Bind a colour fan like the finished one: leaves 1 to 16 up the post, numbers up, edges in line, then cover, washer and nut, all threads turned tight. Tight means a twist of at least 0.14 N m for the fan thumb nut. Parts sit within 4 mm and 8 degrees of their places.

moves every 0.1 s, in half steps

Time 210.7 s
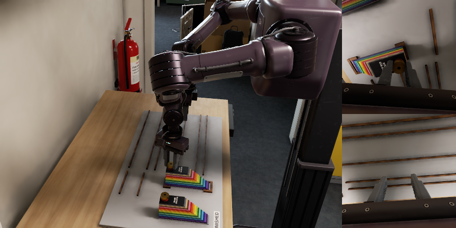C530 R519683570500600500511500599048e558585626 L505695502500600500414500551024e502578444

L501500499500512500500
hold
hold
L501500499500502500522
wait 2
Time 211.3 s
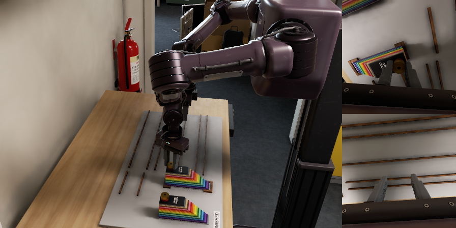C530 R519683570500600500511500599048e558585626 L505695502500600499415500553025e502578445

hold
hold
hold
L503484497
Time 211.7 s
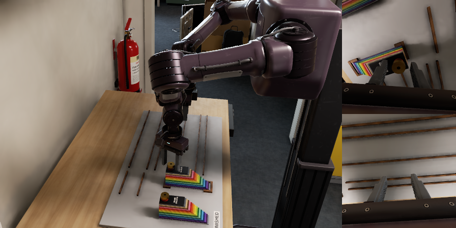C530 R519683570500600500511500599048e558585626 L505695502500600499415500553046e502578445

L503460497
L501436490
L498416479
L497414458
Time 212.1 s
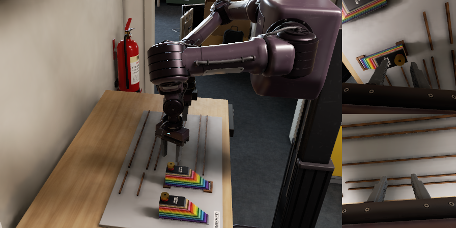C530 R519683570500600500511500599048e558585626 L505682500500600499415500553046e502570439

L494426432
L492444428
L495460442
L498476465
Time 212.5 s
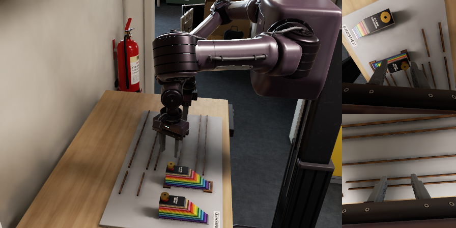C530 R519683570500600500511500599048e558585626 L503669486500600500415500553046e506560424

L500490486
hold
hold
hold
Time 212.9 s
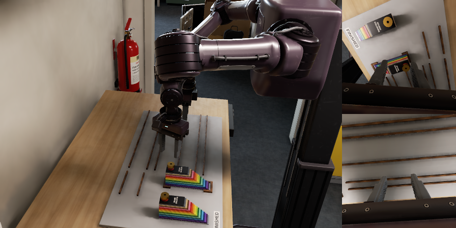C530 R519683570500600500511500599048e558585626 L503668484500600499415500553046e507559422

hold
hold
hold
hold
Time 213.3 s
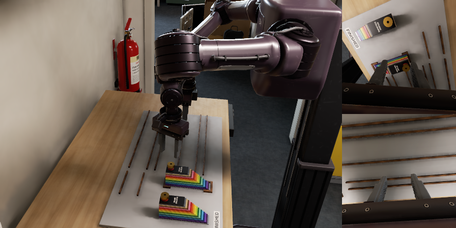C530 R519683570500600500511500599048e558585626 L503668484500600499415500553046e507559422

hold
hold
hold
hold
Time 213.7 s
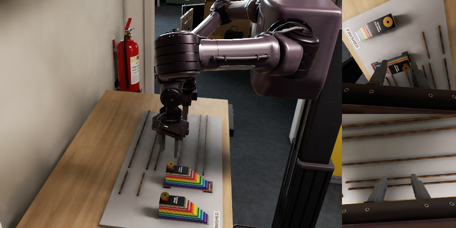C530 R519683570500600500511500599048e558585626 L503668484500600499415500553046e507559422

hold
hold
hold
hold
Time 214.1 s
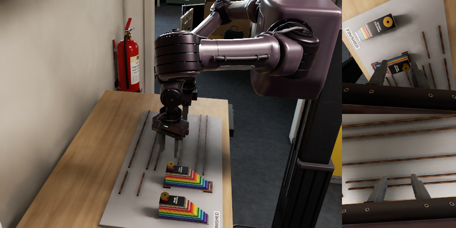C530 R519683570500600500511500599048e558585626 L503668484500600499415500553046e507559422

done
